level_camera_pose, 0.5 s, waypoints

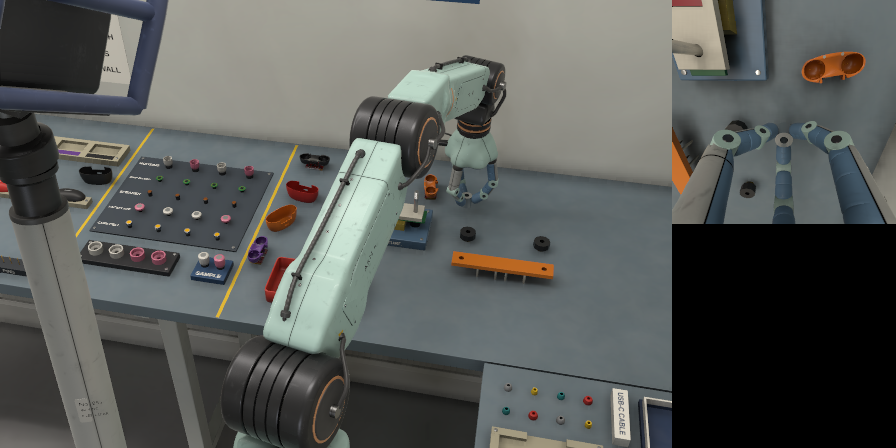R 229 952 1194, 0 100 0, 68 0 73, 16, tips 0 -16 146, 13 8 146, -14 8 146. Base. Camera 1002, -1 65 76, 100 2 0
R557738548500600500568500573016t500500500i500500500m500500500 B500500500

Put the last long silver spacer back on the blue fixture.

R546718543500600500547500588000t500504498i495497498m505497497
